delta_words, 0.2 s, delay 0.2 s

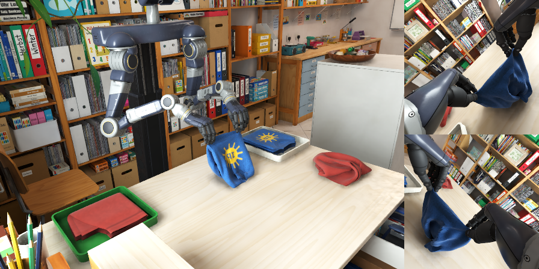R 10 526 1203, 30 94 -15, 84 -34 -43, 0, tips 15 38 125, 22 53 126, 3 53 126, -13 47 121, -28 49 109. L 135 527 1312, 11 94 -32, -32 34 88, 0, tips 15 -41 125, 22 -56 127, 4 -50 126, -13 -47 122, -28 -49 109. Base. Camera 717, -2 38 92, 100 5 0

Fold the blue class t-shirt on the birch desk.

R right 11 up 38 near 16 tipnear 1 cw 1t504536482i497479490m502490495r500500500l500500500 L right 13 up 36 near 12 ccw 1t504466482i498521491m501510495r500500500l500500500 B500500500
